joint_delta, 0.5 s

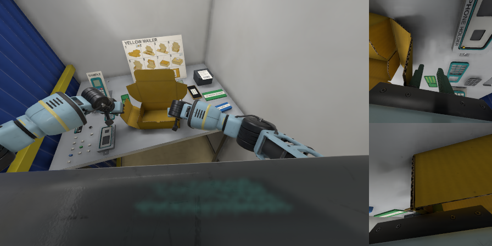R joints 65 4 -80 66 24 -69 70, 580 4 876, 59 -1 -81, 1 100 0, 9. L joints 70 50 -77 86 -123 61 -139, 566 334 916, 43 1 -90, 0 100 1, 34. Torso joints 519. Base. Camera 80 -5 1436, 61 -3 -79, -5 -100 0

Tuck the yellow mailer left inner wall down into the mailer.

R494494496481493520503491 L540457506545490580564516 T499 B500500500
